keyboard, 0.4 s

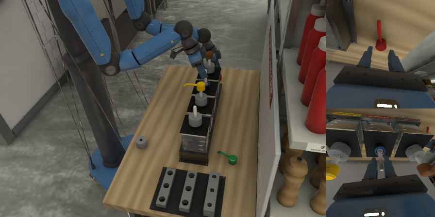R 106 694 1027, 34 94 0, 1 0 100, 23. L 212 865 1290, 34 94 -7, 18 0 98, 46. Base. Camera 920, -7 65 76, 99 10 0

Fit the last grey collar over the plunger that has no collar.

R> r21
